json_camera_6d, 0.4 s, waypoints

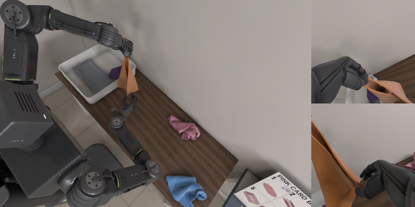R -163 -39 968, -24 -68 69, 96 -24 10, 27, tips 13 20 104, 17 59 105, 4 60 105, -10 60 102, -23 62 92. L -140 -238 791, -13 45 89, -50 74 -44, 0, tips 12 -35 103, 19 -47 105, 3 -47 104, -10 -42 102, -23 -44 91. Base. Camera 1828, 13 -45 -89
{"right": {"position": [-0.163, -0.039, 0.968], "rotation": [-0.097, -0.691, -0.716, 0.965, -0.242, 0.103], "gripper": 0.027, "thumb": [0.013, 0.020, 0.104], "index": [0.017, 0.059, 0.105], "middle": [0.004, 0.060, 0.105], "ring": [-0.010, 0.060, 0.102], "little": [-0.023, 0.062, 0.092]}, "left": {"position": [-0.140, -0.238, 0.791], "rotation": [0.855, 0.502, -0.131, -0.503, 0.741, -0.445], "gripper": 0.000, "thumb": [0.012, -0.035, 0.103], "index": [0.019, -0.047, 0.105], "middle": [0.003, -0.047, 0.104], "ring": [-0.010, -0.042, 0.102], "little": [-0.023, -0.044, 0.091]}, "base": [0.000, 0.000, 0.000]}

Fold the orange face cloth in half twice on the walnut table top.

{"right": {"position": [-0.163, -0.045, 0.974], "rotation": [-0.097, -0.692, -0.716, 0.965, -0.242, 0.103], "gripper": 0.026, "thumb": [0.013, 0.020, 0.104], "index": [0.017, 0.059, 0.105], "middle": [0.004, 0.059, 0.105], "ring": [-0.010, 0.060, 0.102], "little": [-0.023, 0.061, 0.092]}, "left": {"position": [-0.141, -0.238, 0.791], "rotation": [0.855, 0.502, -0.130, -0.503, 0.741, -0.444], "gripper": 0.000, "thumb": [0.015, -0.045, 0.099], "index": [0.017, -0.038, 0.102], "middle": [0.003, -0.046, 0.104], "ring": [-0.010, -0.042, 0.102], "little": [-0.023, -0.044, 0.091]}, "base": [0.000, 0.000, 0.000]}
